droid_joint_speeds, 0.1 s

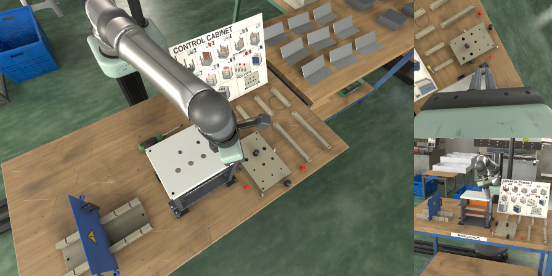R joints 6 65 39 30 -16 77 -57, 788 117 240, 15 35 -93, 92 -39 0, 9. Torso joints 593. Base. Camera 935 -81 750, -40 26 -88, 52 86 2

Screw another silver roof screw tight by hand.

[0.11, -0.31, -0.15, 0.65, 0.03, -0.55, 0.78, 1.00, -0.001, 0.000, 0.000, 0.00]
